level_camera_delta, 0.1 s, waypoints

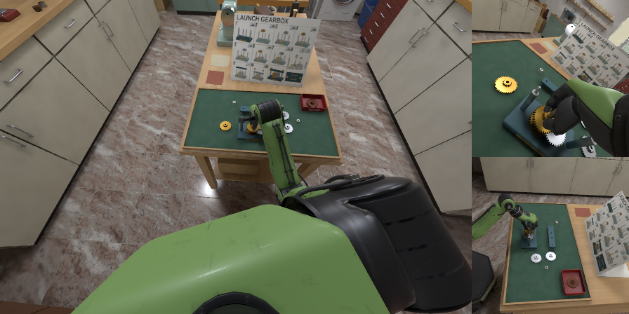R 80 566 447, 0 100 0, -4 0 100, 10, tips 15 34 124, 25 59 125, 7 59 125, -11 43 56. Base. Camera 639, 0 89 45, 100 0 0

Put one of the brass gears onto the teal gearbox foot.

R499504499500501500490t501503499i499498499m500499499r500500500 B500500500
